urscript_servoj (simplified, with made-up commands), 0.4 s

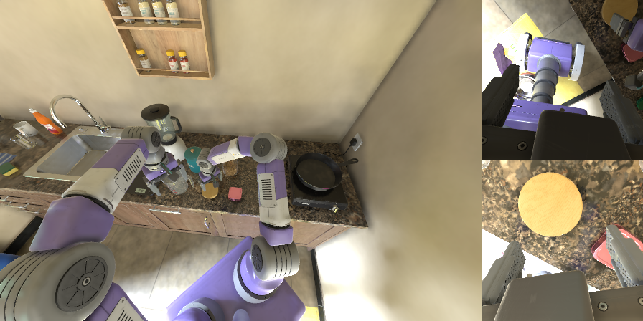R joints 28 42 33 104 123 -52 -141, 480 -206 115, 6 0 -100, 0 -100 0, 94. L joints -39 32 -4 80 -14 80 39, 428 -38 360, 0 0 -100, 0 -100 0, 94. Torso joints 352. Camera 29 -47 875, 49 -39 -78, -63 -78 0
right: servoj([0.4889, 0.7302, 0.5844, 1.8096, 2.1404, -0.9053, -2.4588])
right: rq_move(0)
left: servoj([-0.6768, 0.5663, -0.0742, 1.3901, -0.2488, 1.3975, 0.6793])
left: rq_move(0)
set_torso([0.352])

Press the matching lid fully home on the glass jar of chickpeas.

right: servoj([0.4748, 0.7606, 0.5282, 1.9494, 2.0617, -0.8233, -2.3221])
left: servoj([-0.6774, 0.5655, -0.0742, 1.3913, -0.2491, 1.3966, 0.6800])
